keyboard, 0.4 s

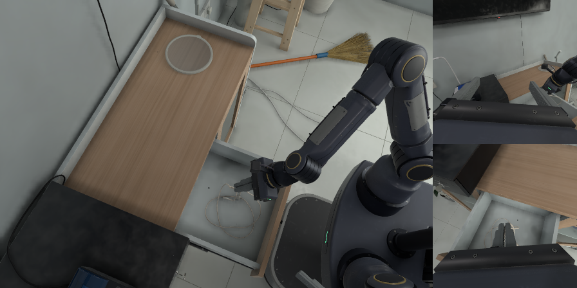R 116 909 243, -61 79 -3, -6 0 100, 2. L 172 668 -43, -74 7 66, 65 28 70, 110. Camera 1755, 5 92 38, 100 -5 0

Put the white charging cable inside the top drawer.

R> a1 f95 l1 x2
